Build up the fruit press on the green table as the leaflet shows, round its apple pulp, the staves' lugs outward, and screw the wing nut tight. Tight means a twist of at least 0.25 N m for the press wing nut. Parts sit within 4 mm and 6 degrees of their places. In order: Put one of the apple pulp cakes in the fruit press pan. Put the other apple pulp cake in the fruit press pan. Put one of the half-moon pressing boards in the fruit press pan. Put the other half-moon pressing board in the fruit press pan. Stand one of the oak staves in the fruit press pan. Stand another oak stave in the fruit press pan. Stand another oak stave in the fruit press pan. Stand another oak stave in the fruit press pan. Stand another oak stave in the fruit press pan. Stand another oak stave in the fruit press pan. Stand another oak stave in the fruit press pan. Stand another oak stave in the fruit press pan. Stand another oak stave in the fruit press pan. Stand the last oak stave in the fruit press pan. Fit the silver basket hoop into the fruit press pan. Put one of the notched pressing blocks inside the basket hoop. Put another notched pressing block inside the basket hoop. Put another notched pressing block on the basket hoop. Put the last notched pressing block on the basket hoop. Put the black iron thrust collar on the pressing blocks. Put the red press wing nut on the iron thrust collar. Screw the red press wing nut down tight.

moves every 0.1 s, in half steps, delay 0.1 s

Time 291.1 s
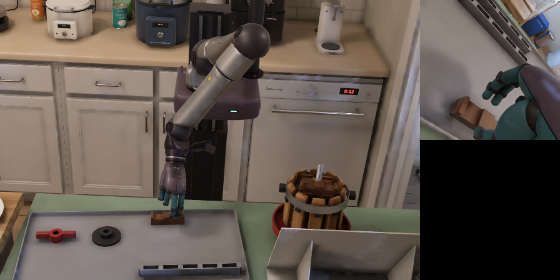C530 R484770610486599498510499400038t515520624i524574626m506574625r490540566l479539560e533645636

R499538499
R499540501
R497528503
R500516503
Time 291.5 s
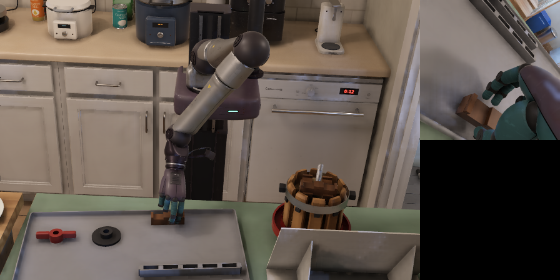C530 R484776610486599500509501400038t515520624i524574626m506574625r490540566l479539560e533650633

hold
hold
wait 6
Rt500505500i500495500m500495500
hold
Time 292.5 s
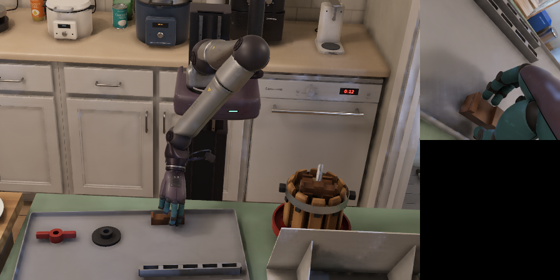C530 R484777610486599499509501400038t515520624i524574626m506574625r490540566l479539560e533652632

Rt500505500i500494500m500495500
Rt500504500i500494500m501495500
Rt500504500i500494500m501495500
Rt500499500i500499500m500495500
